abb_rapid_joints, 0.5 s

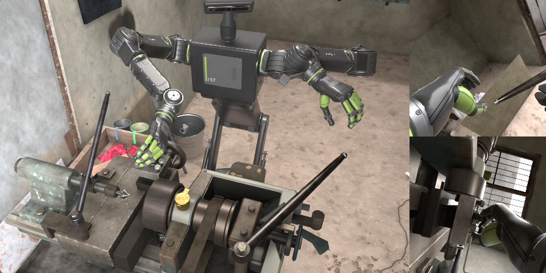R joints 122 16 -124 94 -146 61 -138, 661 -80 1170, 71 -57 -41, 67 73 16, 7, tips 14 33 124, 20 69 126, 5 41 111, -12 92 122, -27 92 108. L joints 139 65 -108 110 51 -116 82, 442 468 1274, 18 38 -91, -40 -81 -42, 47, tips 15 -16 124, 21 -77 125, 3 -78 125, -12 -79 122, -27 -80 109. Torso joints 438. Camera 1326 412 1940, -70 -29 -66, -35 94 -4
T_ROB_R: MoveAbsJ [121.9,15.5,-123.8,93.7,-145.7,60.5,-138.3], vmax, fine, tool0;
T_ROB_R: g_MoveTo 6.9;
T_ROB_R: Set_thumb [14.1,33.3,124.3];
T_ROB_R: Set_index [20.4,69.2,125.9];
T_ROB_R: Set_middle [4.8,41.1,111.4];
T_ROB_R: Set_ring [-12.5,91.6,121.8];
T_ROB_R: Set_little [-27.0,91.6,108.3];
T_ROB_L: MoveAbsJ [139.1,65.0,-108.0,109.5,51.1,-115.6,81.5], vmax, fine, tool0;
T_ROB_L: g_MoveTo 46.8;
T_ROB_L: Set_thumb [15.3,-15.9,124.2];
T_ROB_L: Set_index [20.7,-77.5,125.4];
T_ROB_L: Set_middle [3.5,-77.8,125.0];
T_ROB_L: Set_ring [-12.4,-78.7,121.8];
T_ROB_L: Set_little [-27.4,-80.3,109.2];
Set_torso [438.3];

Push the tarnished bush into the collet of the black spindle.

T_ROB_R: MoveAbsJ [122.0,15.6,-123.8,93.7,-145.6,60.5,-138.4], vmax, fine, tool0;
T_ROB_R: g_MoveTo 0.0;
T_ROB_R: Set_thumb [17.1,48.2,119.1];
T_ROB_R: Set_index [20.1,55.7,121.9];
T_ROB_R: Set_middle [4.9,41.3,111.6];
T_ROB_R: Set_ring [-12.5,91.5,121.8];
T_ROB_R: Set_little [-27.8,91.3,108.4];
T_ROB_L: Set_thumb [15.5,-16.0,124.4];
T_ROB_L: Set_index [21.5,-77.6,125.1];
T_ROB_L: Set_middle [3.5,-78.2,125.1];
T_ROB_L: Set_ring [-12.4,-78.5,121.8];
T_ROB_L: Set_little [-27.6,-80.3,109.0];
